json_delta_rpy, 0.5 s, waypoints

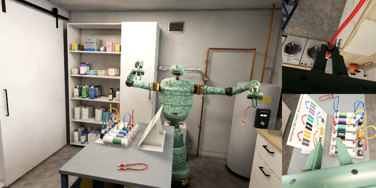R 434 -380 487, 73 13 -67, 24 -97 8, 28. L 515 653 321, 57 -5 -82, 10 100 0, 13. Base. Camera 2148 -29 642, -97 -18 -17, -19 98 4

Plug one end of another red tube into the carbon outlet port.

{"right": {"position": {"x": -0.1, "y": 0.1, "z": 0.1}}, "left": {"position": {"x": -0.2, "y": 0.2, "z": 0.0}, "grip": 0.00}, "base": {"forward": 1.0, "left": -20.8, "turn_left": 0.0}}
